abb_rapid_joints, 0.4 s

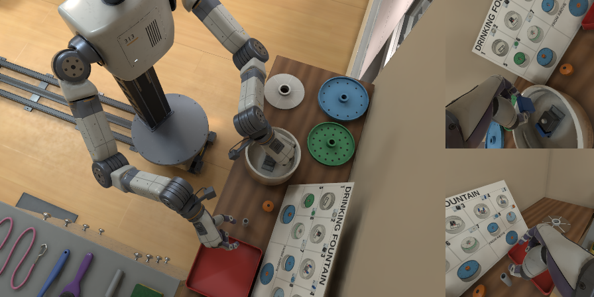R joints 43 24 -18 90 21 -73 73, 731 -235 173, 44 51 -74, 76 -65 0, 31, tips 15 15 124, 15 79 126, 6 44 74, -10 40 66, -22 39 59. L joints 63 4 -50 75 12 -99 38, 676 44 144, 0 26 -97, -100 -3 -1, 19, tips 15 -23 124, 15 -69 125, 6 -45 63, -10 -42 56, -22 -41 51. Torso joints 705. Base. Camera 800 -304 1177, -26 22 -94, 73 69 -4
T_ROB_R: MoveAbsJ [43.4,24.3,-18.4,90.3,20.8,-72.7,73.1], vmax, fine, tool0;
T_ROB_R: g_MoveTo 31.4;
T_ROB_R: Set_thumb [15.3,14.9,124.4];
T_ROB_R: Set_index [15.0,78.6,125.5];
T_ROB_R: Set_middle [6.4,43.8,74.4];
T_ROB_R: Set_ring [-9.9,40.0,65.9];
T_ROB_R: Set_little [-21.7,39.3,59.4];
T_ROB_L: MoveAbsJ [63.1,3.6,-50.1,75.2,12.0,-98.6,38.1], vmax, fine, tool0;
T_ROB_L: g_MoveTo 19.2;
T_ROB_L: Set_thumb [15.2,-23.2,124.0];
T_ROB_L: Set_index [15.0,-69.4,125.0];
T_ROB_L: Set_middle [6.4,-45.4,62.5];
T_ROB_L: Set_ring [-10.4,-42.3,56.1];
T_ROB_L: Set_little [-21.8,-41.4,51.1];
Set_torso [704.8];
Set_base [0.0,0.0,0.0];

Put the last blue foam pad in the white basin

T_ROB_R: g_MoveTo 31.1;
T_ROB_R: Set_thumb [15.3,14.7,124.4];
T_ROB_R: Set_index [15.0,79.3,125.5];
T_ROB_R: Set_middle [5.7,43.8,73.9];
T_ROB_R: Set_ring [-9.9,40.0,66.0];
T_ROB_R: Set_little [-21.5,39.3,59.1];
T_ROB_L: MoveAbsJ [59.7,-1.6,-53.7,68.8,5.0,-103.6,54.0], vmax, fine, tool0;
T_ROB_L: g_MoveTo 4.2;
T_ROB_L: Set_thumb [16.1,-33.7,122.0];
T_ROB_L: Set_index [16.7,-59.5,122.7];
T_ROB_L: Set_middle [6.5,-45.4,62.4];
T_ROB_L: Set_ring [-10.6,-42.6,55.8];
T_ROB_L: Set_little [-21.4,-41.4,51.0];
Set_base [-0.1,-0.1,0.0];
